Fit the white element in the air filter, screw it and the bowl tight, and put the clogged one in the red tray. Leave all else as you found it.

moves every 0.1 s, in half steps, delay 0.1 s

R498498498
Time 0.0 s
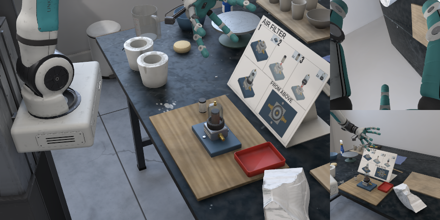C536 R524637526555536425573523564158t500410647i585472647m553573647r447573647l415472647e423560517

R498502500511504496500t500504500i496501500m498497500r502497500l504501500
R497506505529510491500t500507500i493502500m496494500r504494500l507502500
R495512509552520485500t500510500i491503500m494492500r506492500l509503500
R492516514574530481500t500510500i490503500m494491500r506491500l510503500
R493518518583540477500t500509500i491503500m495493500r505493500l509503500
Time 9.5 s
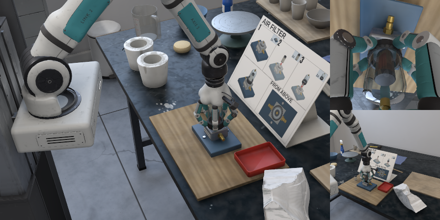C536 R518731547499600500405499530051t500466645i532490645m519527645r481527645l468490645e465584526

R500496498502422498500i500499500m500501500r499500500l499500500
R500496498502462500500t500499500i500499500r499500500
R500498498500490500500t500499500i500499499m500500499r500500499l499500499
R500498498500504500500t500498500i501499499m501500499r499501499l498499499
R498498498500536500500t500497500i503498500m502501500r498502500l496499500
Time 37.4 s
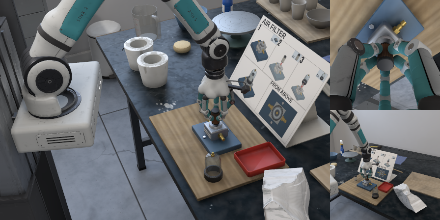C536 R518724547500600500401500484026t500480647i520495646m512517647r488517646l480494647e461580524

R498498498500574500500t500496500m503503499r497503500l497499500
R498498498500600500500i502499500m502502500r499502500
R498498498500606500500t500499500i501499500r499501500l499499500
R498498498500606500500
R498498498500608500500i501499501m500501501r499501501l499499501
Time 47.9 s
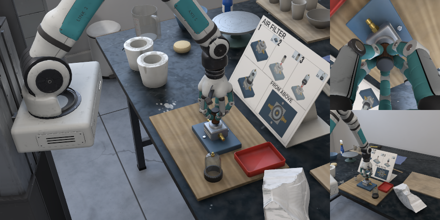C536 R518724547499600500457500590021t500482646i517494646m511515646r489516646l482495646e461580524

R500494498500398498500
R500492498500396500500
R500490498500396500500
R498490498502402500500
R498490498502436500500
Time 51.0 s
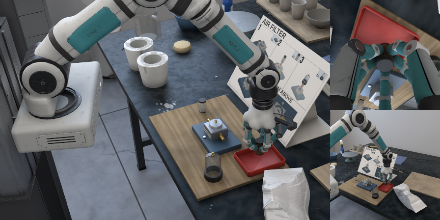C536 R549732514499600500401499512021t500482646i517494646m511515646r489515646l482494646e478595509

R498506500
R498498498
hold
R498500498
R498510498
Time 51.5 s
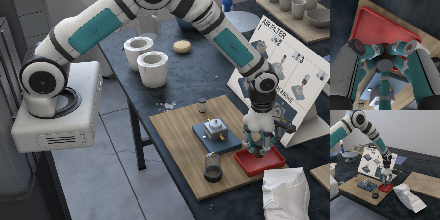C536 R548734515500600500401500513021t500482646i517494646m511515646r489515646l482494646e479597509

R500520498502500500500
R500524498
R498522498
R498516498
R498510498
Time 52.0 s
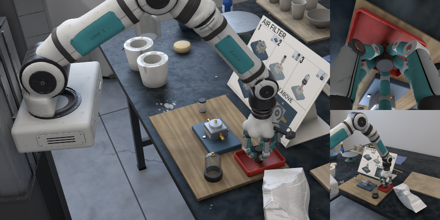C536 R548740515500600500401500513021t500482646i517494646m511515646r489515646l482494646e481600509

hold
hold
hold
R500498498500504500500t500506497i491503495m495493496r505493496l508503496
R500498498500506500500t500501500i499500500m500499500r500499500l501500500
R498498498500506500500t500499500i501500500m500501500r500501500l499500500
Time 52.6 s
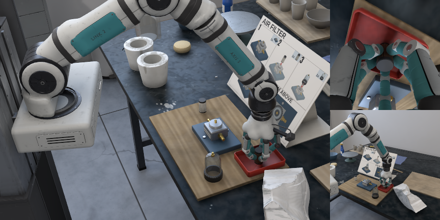C536 R548741515500600500401500514022t500482646i517494646m511515646r489516646l482494646e482601509

R498498498500506500500m501501500r500501500
R498500498500508500500t500499499i501500499r500500499l500500499
R498496498t500501499i499500499m499499499r501499499l501500499
R498480498500500500500t500498500i502499500m501502500r498501500l498499500
R498458498500494500500t500493500i507498500m504505500r496505500l494498500
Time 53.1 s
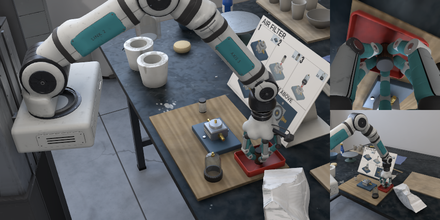C536 R548741515500600500402500519025t500480646i519494646m512517646r488517646l480494646e482601509

R496432501500492500500t500487500i512496500m507510500r492510500l488496500
R493416507500492500500t500489500r494508500l490497500
R481418530500492500500t500494501i507498501m504506501
R467434555500490500500
R457460577500490500500
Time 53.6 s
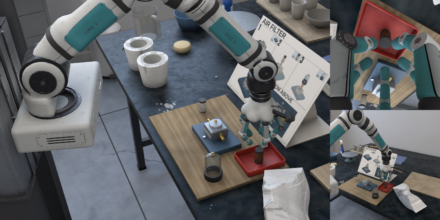C536 R547724518500600500401500513048t500467646i530490646m519526646r481525646l470490646e474590510

R451484588500492500500
R449496590502492500500
R447498589502490502500
R447498589500490502500
R447498591500492500500
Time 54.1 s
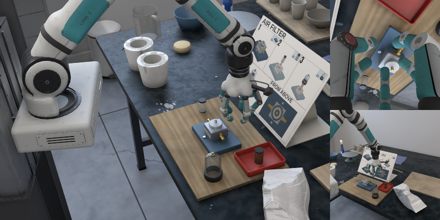C536 R534719541500600500400500504049t500467647i531490647m519527647r481526646l469490646e465583521

R447498591502492500500
R447498589502490500500
R447498589500490502500
R449498588500492502500
R450504586502492500500
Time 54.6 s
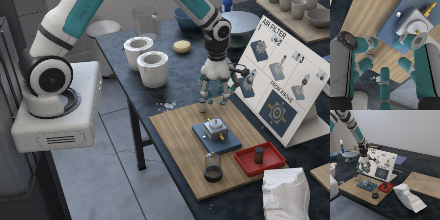C536 R520719566500600500400500495049t500467647i531490647m519527647r481526646l469490646e459582533

R453512579502492500500
R465528557502492500500
R478542534502490500500
R490542514502490502500
R494532503500492502500
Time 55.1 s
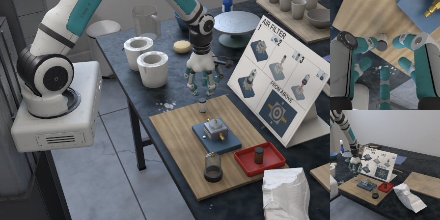C536 R511725585500600500401500487049t500467647i531490647m519527647r481526646l469490646e457586543

R498516498500496500500
hold
hold
hold
hold
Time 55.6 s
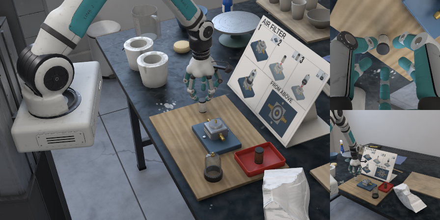C536 R510729586500600500401500484049t500467647i531490647m519527647r481526646l469490646e459588545

hold
R496512503t500504500i496501500m498497500r502498501l502500501
R493528505t500505500i495502500m497496500r503497501l504501501
R492544503m497496500
R496548501t500502499i497501499m498498499r502498499l502501499
R498540498t500506498i492502497m495493497r505493497l508502497
R498526498t500502500i498500500m499498500r501497500l503501500
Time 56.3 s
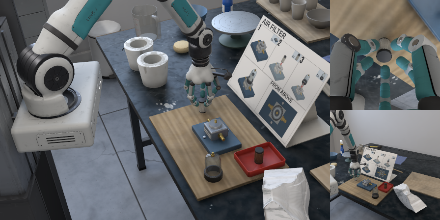C536 R509738587500600500401499484041t500472647i527492647m517523647r483523647l472491647e462594548

R498512498t500505501i496501501m498496501r503496501l505501501
Rt500506501i495502501m497496501r503495501l505502501
Rt500504500i496501500m497497500r503496500l506502500
Rt500506500i495502500m497496500r504495500l505502500
Rt500501500i495502500m497496500r502498500l505502500
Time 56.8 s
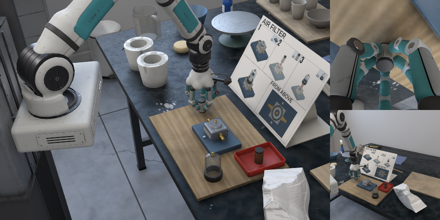C536 R509742587500600500401500484026t500480647i520493647m513517647r487517647l479493647e463596549

Rt500503498i497501498m498497498r503496497l503501498
Rt500507496i492503495m495493495r506491494l509503495
Rt500510494i488504492m493490492r508488492l512504492
Rt500509496i489504494
Rm493491495r507490494
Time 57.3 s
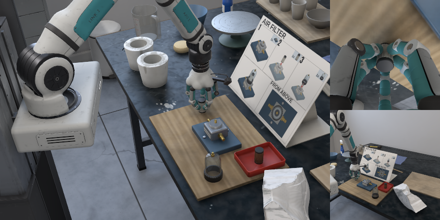C536 R509742587500600500401500484022t500481646i518494646m511515646r489516646l482494646e463596549

Rt500508496
hold
R500494498m493491494
R500480498
R498462498
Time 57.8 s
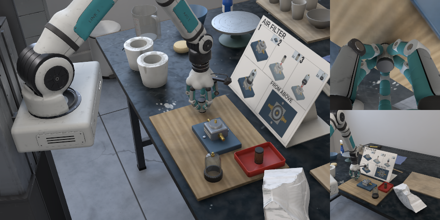C536 R509742587500600500401500484022t500481646i518494646m511516646r489516646l482494646e463596549

R498436498
R499416496
R501406486
R505410469t500509495i488503493m492489493r508488492l512504493
R510428443t500510494i486504492m491488492r509487491l514505492
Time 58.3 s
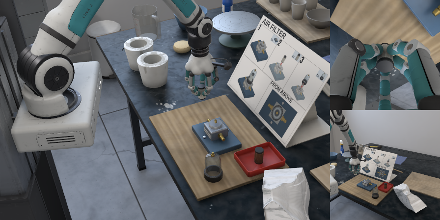C536 R510724586500600500401500484022t500481646i518494646m511515646r489515646l482494646e456585543

R516452420t500512494i484504491m490487491r511485490l516505491
R520476405
R521492401500500500500t500510495i487503493m492489493r509488492l513505493
R519498403t500508496i489503495m493490494r508489494l511504494
R518500409i490503495m494491495r507490494l510504495
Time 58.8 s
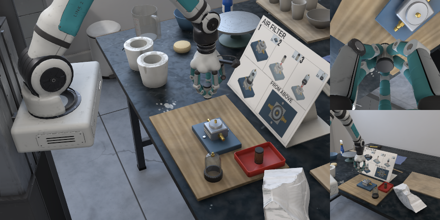C536 R514713565500600501401500484021t500482646i518494645m511515646r489515646l482494646e453576530

R515508424i489503494m493490494l511504494
R510516443i490503494m493491494
R504522467
R501522484i490503495
R499514494
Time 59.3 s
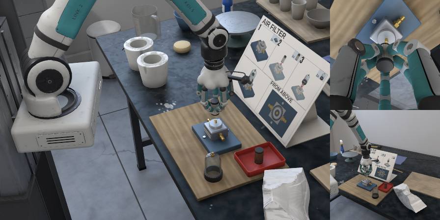C536 R518717547500600501401500484022t500481646i518494645m511515646r489515646l482494646e456576523

hold
hold
hold
R498500498
R498506500
R498508500
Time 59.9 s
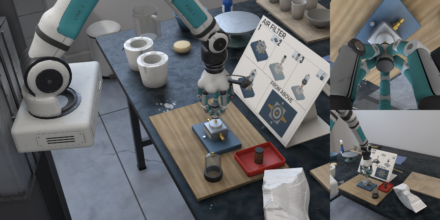C536 R518719547500600500401500484022t500481646i518494646m511515646r489515646l482494646e458577523

R498508498
R498508498
R498510498
R500510498
R500508498
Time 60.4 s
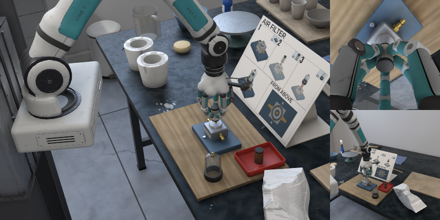C536 R518722547500600500401500484022t500481646i518494646m511515646r489515646l482494646e459579524

R498508498
R498508498
R498510498
R498498498r507489493
Rt500509496i488503494m492490494r508488493l512504494
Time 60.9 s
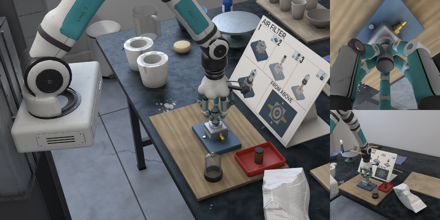C536 R518724547500600500401500484022t500481646i518494646m511515646r489515646l482494646e461580525

Rt500510495
hold
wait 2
R498498498500516500500t500508496i490503495m493492495r506490494l510503495
R498500498500536500500
R500500498500566500500
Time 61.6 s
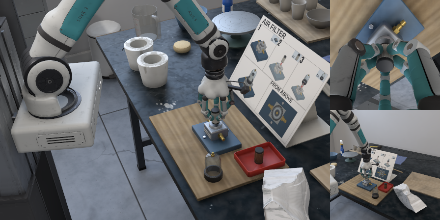C536 R518724547500600500401500488022t500481646i518494646m511515646r489515646l482494646e461580524

R500500498500592500500t500510495i488504494m492490494r508488493l512504494
R498500498500604500500t500511494i486504492m491489492r509487491l514505492
R498500498500606500500t500512493i485505491m490487491r510485490l516505491
R498500498500606500500
R498500498500606500500i485505492
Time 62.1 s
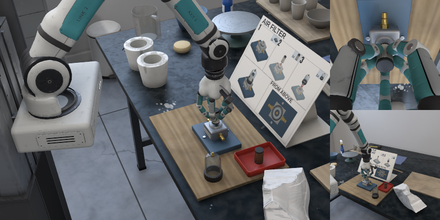C536 R518724547500600500423500564021t500481646i518494645m511515646r489515646l482494646e461580524

R498498498500606500500
R498498498500606500500
R498500498500606500500
R498500498500606500500
R500498498500606500500
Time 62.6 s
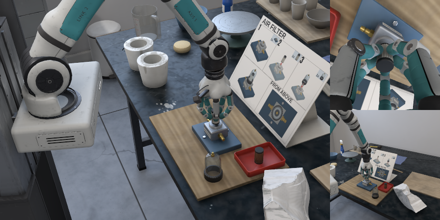C536 R518724547500600500512500599021t500481646i518494646m511515645r489515646l482494646e461580524

R500500498500606500500
R498500498502606500500
R498498498502606500500
R498500498500606500500
R498500498500606500500
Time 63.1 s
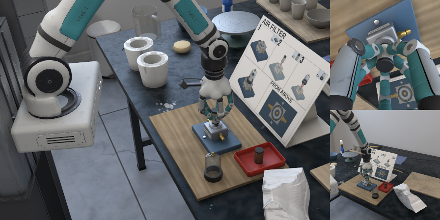C536 R518724547500600500590500543021t500481646i518494646m511515645r489515646l482494646e461580524

R498498498500606500500
R498500498500606502500
R498500498502606500500
R498498498502606500500
R498500498500606500500
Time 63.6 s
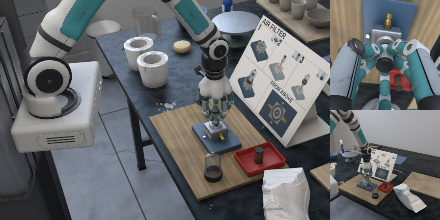C536 R518724547500600500585500448021t500481646i518494646m511515645r489515646l482494646e461580524

R498500498500606500500
R498500498500606500500
R498500498500606500500
R498500498500606500500t500510495i487504493m492489493r508487492l513504492
R498500498502606500500t500504498i494502497m496495497r504495497l506502497
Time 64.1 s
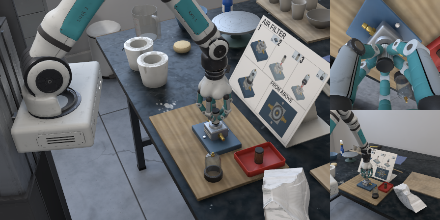C536 R518725547500600500503500400021t500481646i518494646m511515645r489515646l482494646e461580525

R498500498502606500500t500499500i500500501m500501500r500500501l500500501
R498500498500578500500i501500500r500501500l499500500
R498500498500538500500t500499500m500501500r499500500
R498500498500510500500i501500499r499500499l499500499
R500498498500494500500t500498500i502499500m501502500r498501500l498499500
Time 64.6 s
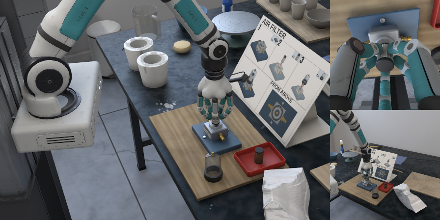C536 R518725547500600500433500426025t500480646i519493646m512517646r488517647l481494646e461580524

R500496498500462500500t500496500i503499500m502503500r498503500l496498500
R498496498500422500500i503499500r498503500l497499500
R498498498500400500500t500498500
R498498498502394500500t500499500i502500500l498500500
R500498498502394500500m501501500r499501500
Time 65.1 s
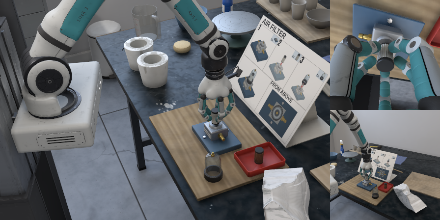C536 R518724547500600500475500403032t500476646i522492646m514519646r486519646l477493646e461580525

R500498498500394498500t500499500
R498498498500394498500i501500501l499500501
R498498498500394500500
R498498498500394500500
R500498498500394500500
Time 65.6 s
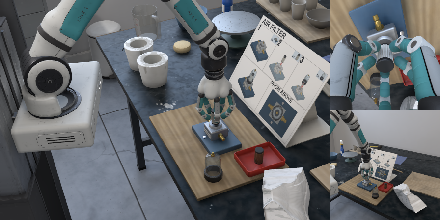C536 R518724547500600500568500427034t500475646i524492647m515520646r485520646l476492647e461580525

R500498498500394500500
R497498496500394500500
R498498498500394500500
R498498498502394500500
R498498498500394500500
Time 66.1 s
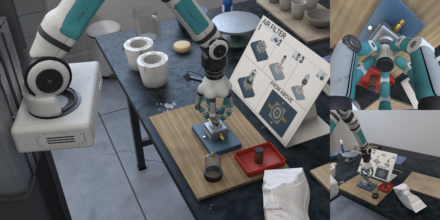C536 R518724547500600500598500518034t500475646i524492647m515520646r485520646l475492647e461580525

R500498498500394500500
R500498498500394500500
R498498498500394500500
R498498498500394498500
R498498498502394498500
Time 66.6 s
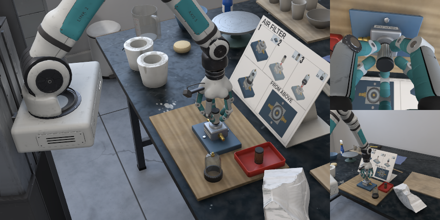C536 R518724547500600500538500592034t500475646i524492647m515520646r485520646l475492647e461580525

R498498498500394500500
R497498496500394500500
R498498498500394500500
R500498498500396500500
R500498498500394500500
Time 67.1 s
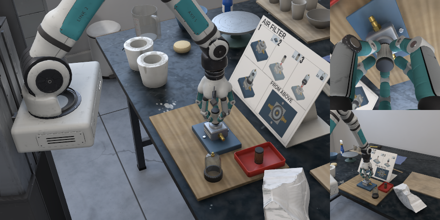C536 R518724547500600500443500582034t500475646i524492647m515520646r485520646l475492647e461580524

R498498498502394500500t500502501i496501500m499498501r502498501l504501500
R498498498502394498500t500506501i495502500m497495501r503496501l505501500
R497498496500412498500t500504500i494502500m497497500r503496500l506501500
R498498498500448500500t500506500i494502500m496495500r504495500l506502500
R498498498500478500500t500502499i498500499m499499499r502498499l502501499
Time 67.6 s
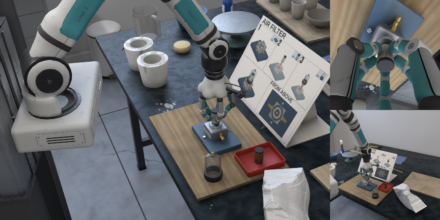C536 R518724547500600500400500502027t500479647i520494647m513517647r487518647l479493647e461580524

Rt500506497i492502495m495493496r505493496l507503496
Rt500510494i486504491m492488492r509488491l513504492
Rt500509495i487504493m492489493r508489493l512504493
Rm493490494
Ri488503494
hold
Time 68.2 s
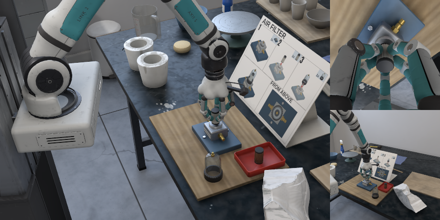C536 R518725547500600500400500493022t500481646i518494646m511515646r489515646l482494646e461580525

R500494498
hold
Rt500509495i487504493r508489493
Rt500510495i485504492m492488492r509488492l513504492
Rt500512494i484505491m491487491r510486490l515505491
R500494498500504500500i483505491m490486491l516505491
R498494498500538500500
R498494498500580500500
R498494498502600500500
R500494498500604500500
